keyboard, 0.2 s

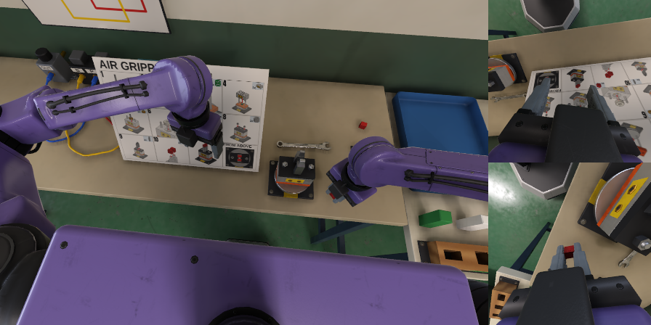R 240 608 181, 0 100 0, -52 -1 85, 18. L -99 504 270, 0 100 0, -92 0 40, 70. Base. Head 6 66. Camera 678, 0 91 41, 100 0 0

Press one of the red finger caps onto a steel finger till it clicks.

R> a21 r44 w17 q10 x18
